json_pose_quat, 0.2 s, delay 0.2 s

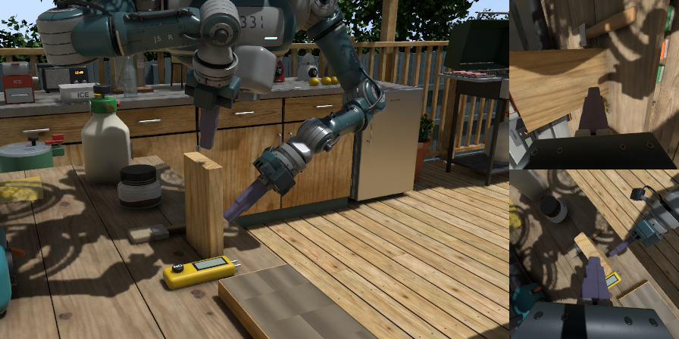R 203 -133 221, -46 8 -88, 63 73 -26, 0. L 199 -87 70, -3 -79 -61, -1 61 -79, 0. Camera 1005 -447 431, -85 43 -29, 45 89 1
{"right": {"position": [0.203, -0.133, 0.221], "rotation": [0.235, -0.361, -0.901, 0.051], "gripper": 0.000}, "left": {"position": [0.199, -0.087, 0.070], "rotation": [0.014, -0.003, -0.897, 0.442], "gripper": 0.000}}

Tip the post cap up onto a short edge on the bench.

{"right": {"position": [0.186, -0.105, 0.261], "rotation": [0.263, -0.388, -0.882, -0.050], "gripper": 0.045}, "left": {"position": [0.197, -0.003, 0.069], "gripper": 0.040}}
